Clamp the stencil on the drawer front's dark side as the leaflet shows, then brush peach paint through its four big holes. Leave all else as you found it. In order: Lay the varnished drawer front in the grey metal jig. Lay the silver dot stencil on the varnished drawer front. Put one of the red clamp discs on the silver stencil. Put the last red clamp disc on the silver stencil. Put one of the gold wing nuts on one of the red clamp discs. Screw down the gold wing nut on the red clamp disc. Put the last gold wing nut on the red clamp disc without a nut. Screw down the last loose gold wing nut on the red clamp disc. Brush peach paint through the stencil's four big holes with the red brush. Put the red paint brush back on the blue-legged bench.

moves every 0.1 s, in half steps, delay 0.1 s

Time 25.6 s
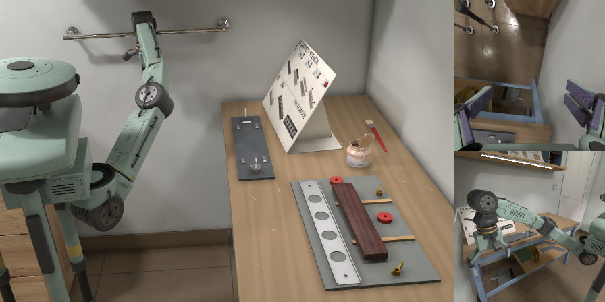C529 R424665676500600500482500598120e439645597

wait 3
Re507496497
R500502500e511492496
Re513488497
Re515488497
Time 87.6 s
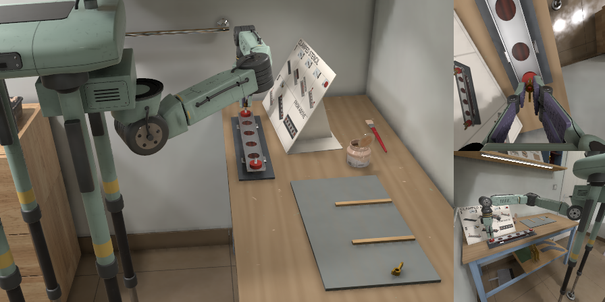C529 R511678665500600500404500528013e515617575

hold
R500504500
R498506499
R498510499
R499510497
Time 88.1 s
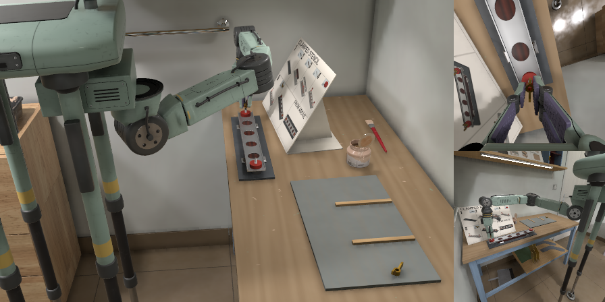C529 R511679665500600500404500528013e515618575

R501512498
R500510500
hold
R500502500
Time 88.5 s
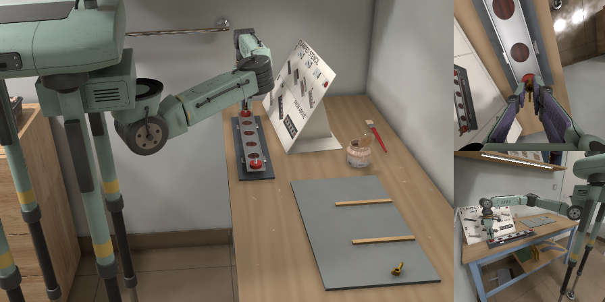C529 R511681665500600500404500528013e516619575

R500500500
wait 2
R500506500
R500512500
hold
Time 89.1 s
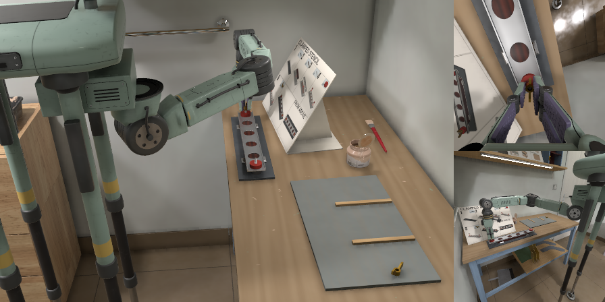C529 R511682665500600500404500528013e516620575

hold
R500502500500546500500e499492497
R500502500500592500500
R500502500500612500500e498488499
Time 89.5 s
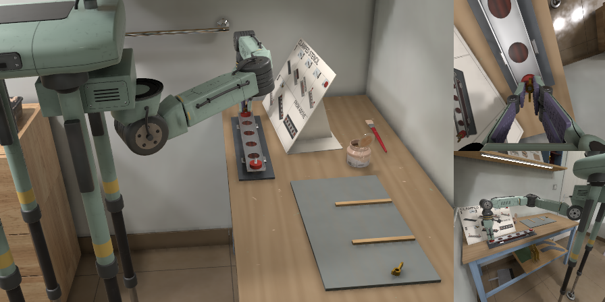C529 R511683665500600500412500548013e515619575

R500502500500614500500
R500502500500612500500
R500502500500616500500e497488501
R500502500500614500500
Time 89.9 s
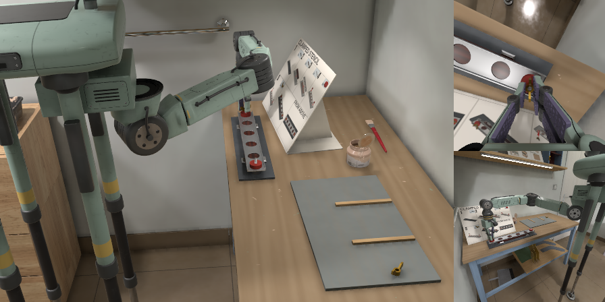C529 R511683665500600500475500597013e515617575

R500502500500616500500e497488503
R500502500500614500500
R500502500500606500514e497490503
R500502500500566500508
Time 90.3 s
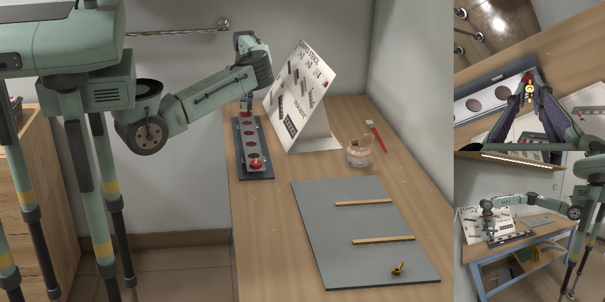C529 R511683665500600500555500583014e515615575

R500500500500526500500
hold
hold
hold
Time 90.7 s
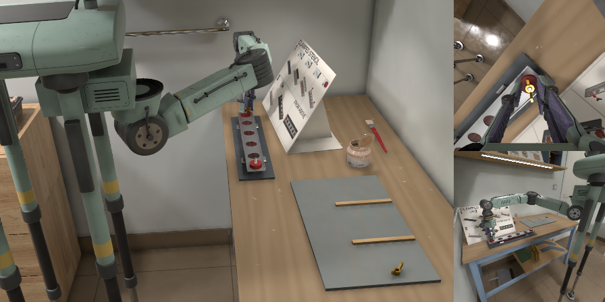C529 R511683665500600500571500571028e514614575

hold
hold
R498496499500498500500
R498478499500484500500
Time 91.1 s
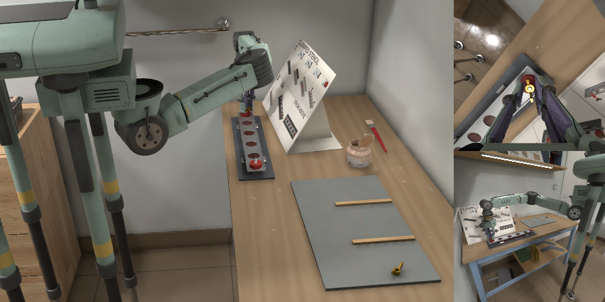C529 R511683665500600500571500571021e514614575

R497460497500470500500
R488468479500464500500e507478479
R480490459500462500479e519484464
R487512466500462500500e519500471
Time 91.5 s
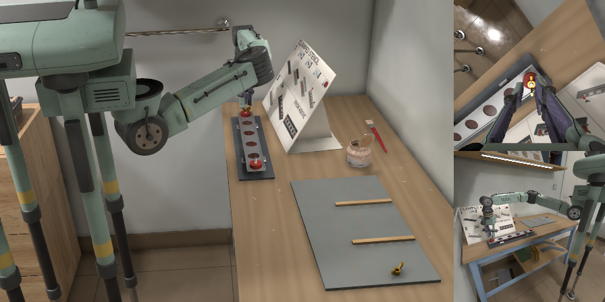C529 R509677662500600500554500584021e516611571

R494524487499462502500e509512493
R476520519497462501500
R456508542500464500500
R472500556500464500500
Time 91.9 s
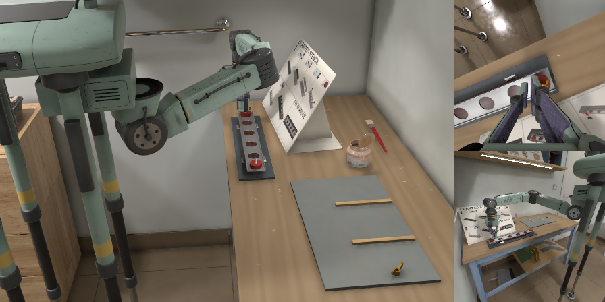C529 R505680662500600500529500596000e515613574

R514500556500464500500
R558502540500464500500
R584502515500464500500e492510510
R583502482503464499500
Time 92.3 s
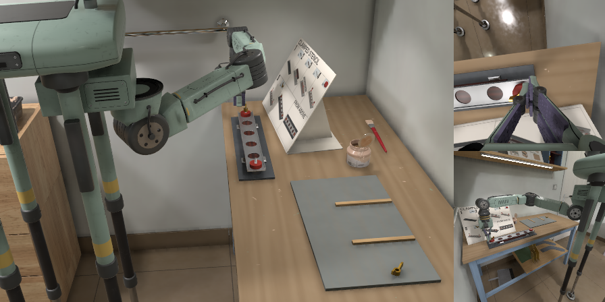C529 R510681671499600499503501600000e510617581

R561498458503464499500
R517500440501462498500
R473500439500462500500
R436500454498464499500
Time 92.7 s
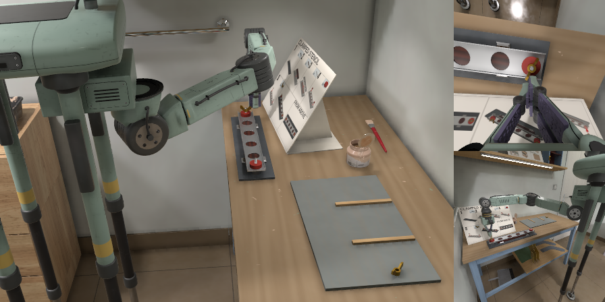C529 R518681662500600500476500597000e518616570

R417500477497464501500e505488487
R426500512499462502500e487492519
R453502543499462502500
R494500566499462502500
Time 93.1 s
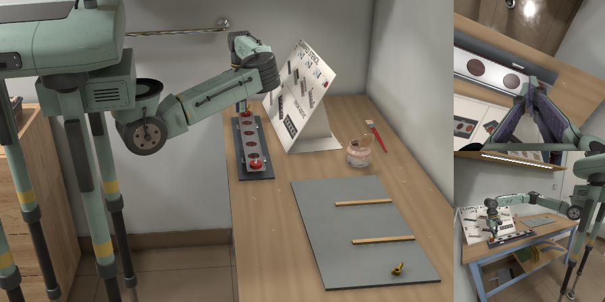C529 R505681660500600500451500587000e517615572

R530500572500464500500
R564502552500466500500
R574502524500464500500
R564502487501462498500e511502487
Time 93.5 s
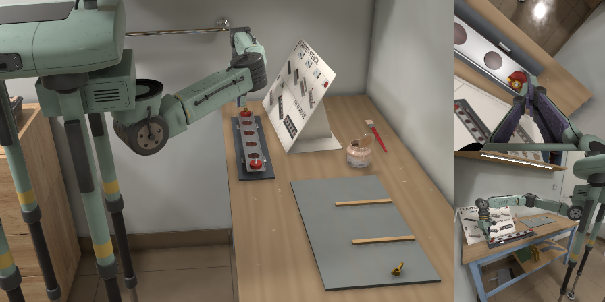C529 R512681672499600499430500571000e510620583

R538500452503462499500e538488446
R501500426501464498500
R467500418500464500500
R441500445500462500500
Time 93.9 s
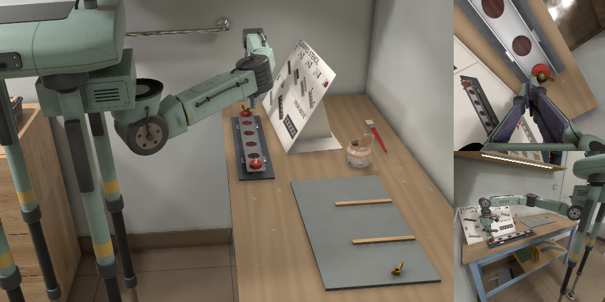C529 R517681662500600500414500550000e519618570

R433500479500462500500e507492486
R445500525497464501500e481500536
R463502563497464501500e462508567
R494502583499462502500e451514578
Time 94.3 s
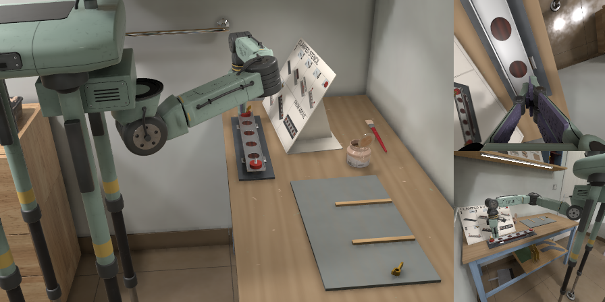C529 R506681661500600500403500525000e516618573

R524502583500462500500
R550500551502464501500
R561500509502464501500
R554500462503464499500
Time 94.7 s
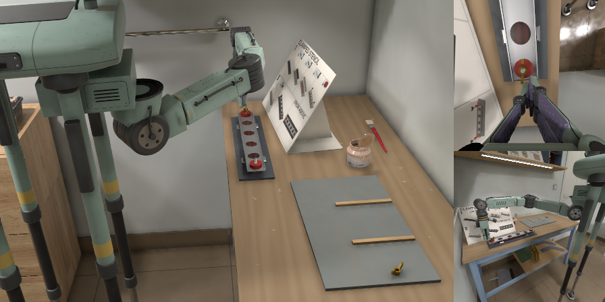C529 R511681674499600499400499498000e510621583

R542500428501464498500e553492428
R513500415499464497500e554488419
R480500425500462500500e542488428
R449502463500462500500e518494466
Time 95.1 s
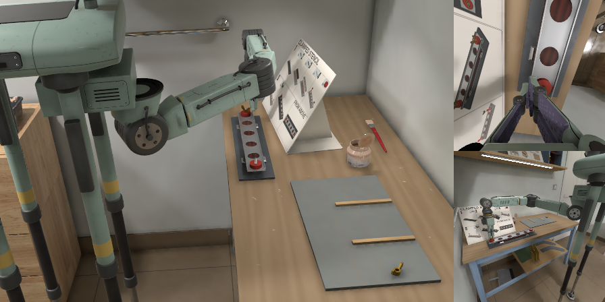C529 R517681660500600500404500472000e520620568

R435502503497464501500e493500513
R434500549497462501500e468502555
R451500574500462500500
R486500576500464500500
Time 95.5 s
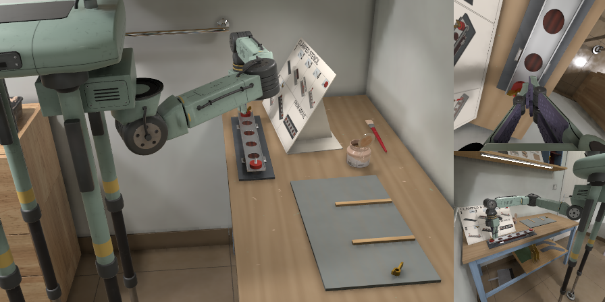C529 R505682663500600499415500447000e515620576

R521500560500464500500
R555500526502464501500
R570498495502466501500
R557484484500478500500
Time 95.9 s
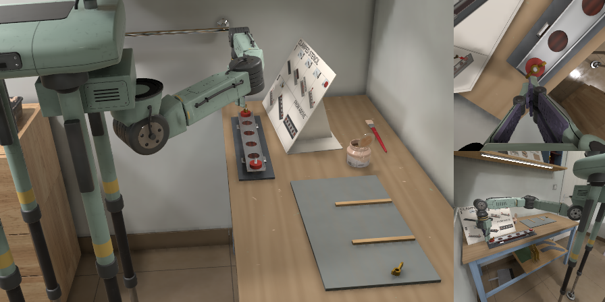C529 R510681673500600500432499426000e511623582

R523474489501490498534e506480489
R494476487501482498500
R483488477500470500500
R480496474500462500500
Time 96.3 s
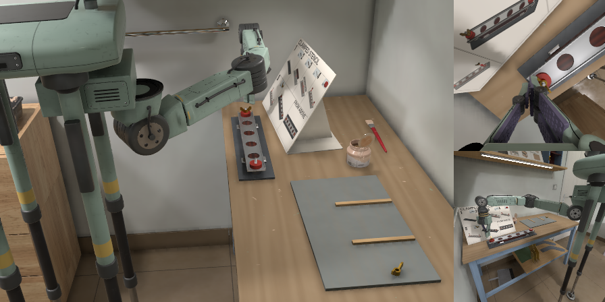C529 R514677670500600500443500418006e513620579

R481498476500460500500
R484498484500458500500
R493500491499462502500e505496491
R497500497499476502500
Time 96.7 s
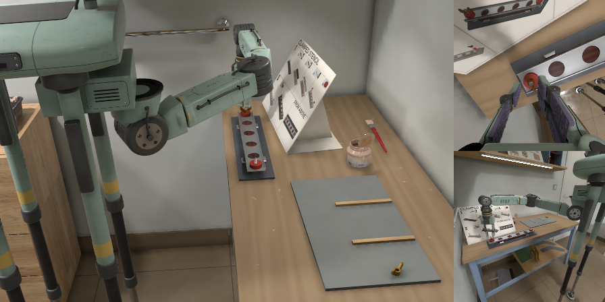C529 R511677666500600500470500405034e515620575

hold
R500500500500498500500
hold
hold
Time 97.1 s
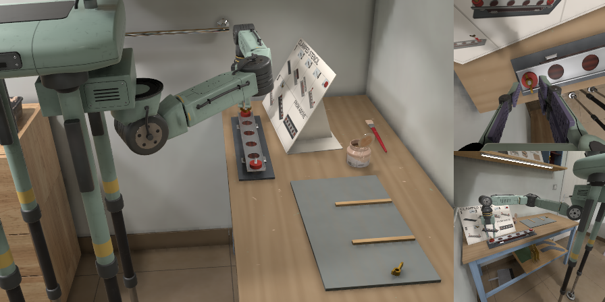C529 R511677665500600500477500403034e515619575

R500506500500492500500
R500514500500482500500
R500522500500480500500
R500524500500486500500
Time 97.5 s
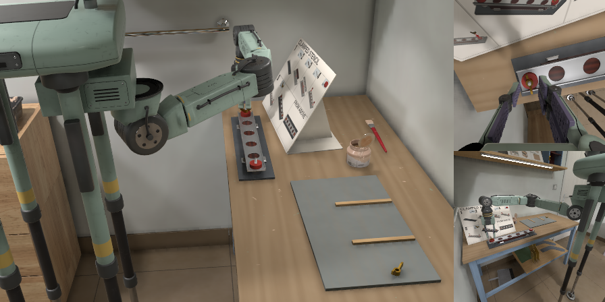C529 R511679665500600500485500401034e516621575

R500524500
R500520500
R500512500
R500506500
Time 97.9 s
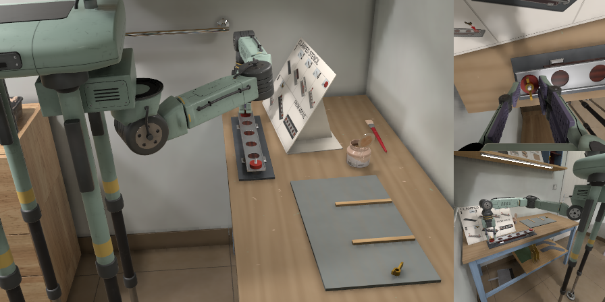C529 R511683665500600500489500401034e516623575

hold
R500500500500500500473
hold
hold
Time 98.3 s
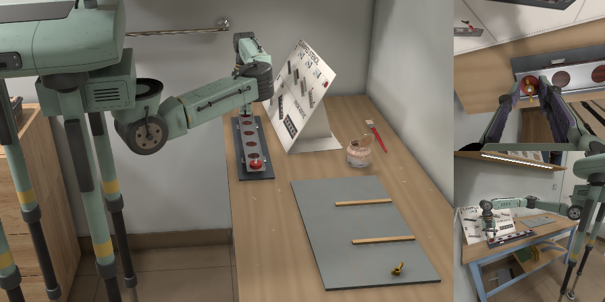C529 R511684665500600500489500401030e516624575

hold
hold
hold
hold
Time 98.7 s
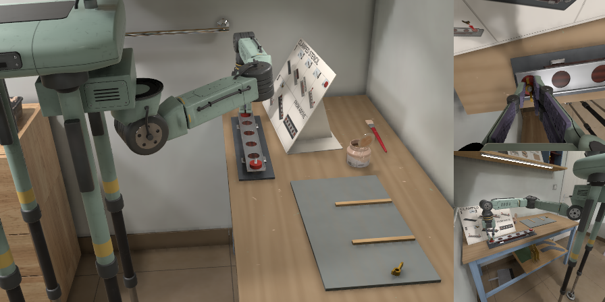C529 R511684666500600500489500401014e516624575

hold
R500500500500522500500
R500500500500560500500e499490497
R500500500500588500500
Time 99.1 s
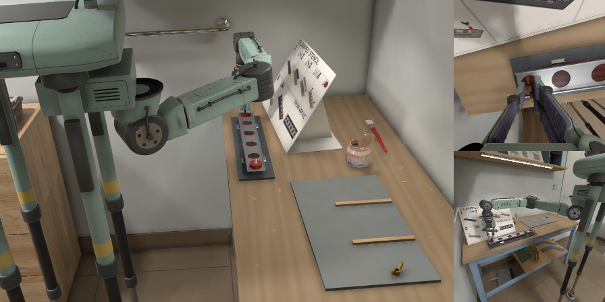C529 R511684666500600500478500403013e516623575

R500500500500598500500
R500500500500604500500e500494500
R501500498500604500500
R501500498500602500500
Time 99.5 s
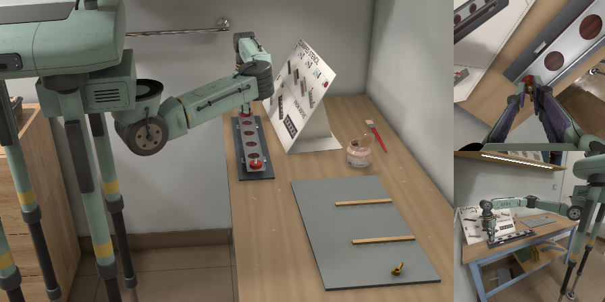C529 R511684665500600500419500442013e516622575

R501500498500600500500e499492502
R501500498500600500500
R501500498500602500500e499488497
R501500498500602500500
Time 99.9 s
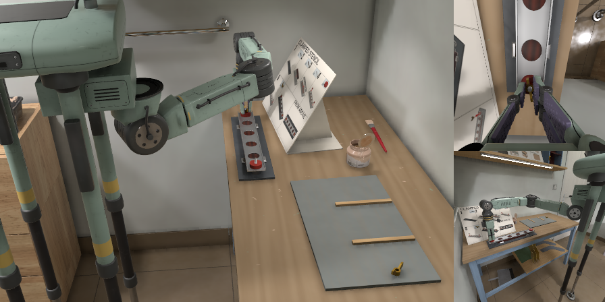C529 R511684665500600500400500510013e516620575

R500500500500604500500
R498500499500602500500e499494502
R498500499500600500500
R499500497500602500500e499486497
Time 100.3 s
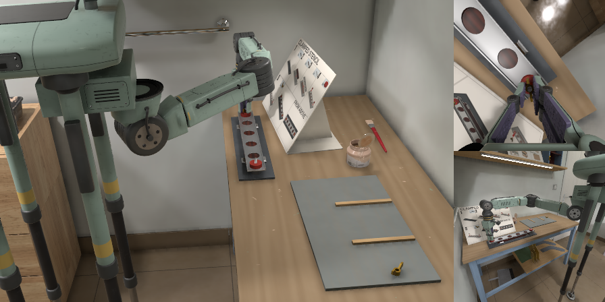C529 R511684665500600500434500575013e516619575

R499500497500602500500
R498500499500594500500
R498500499499574502500e497490501
R498500499499566502500
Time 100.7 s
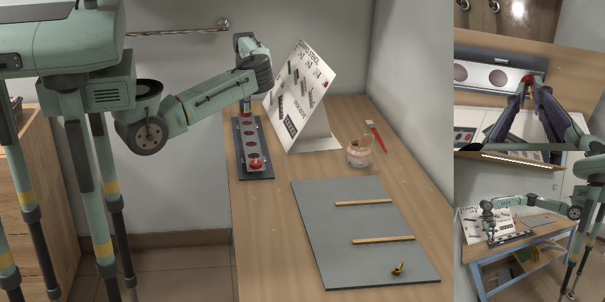C529 R511684665501600500495500600013e515617575

R498500499500562500500
R498500499502562501500
R499500497502562501500
R499500497502552501500e501492496
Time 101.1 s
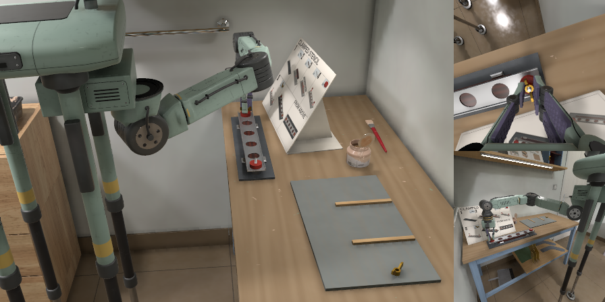C529 R511684666500600500535500594015e515617576

R499500497500530500500
R499500496
hold
hold
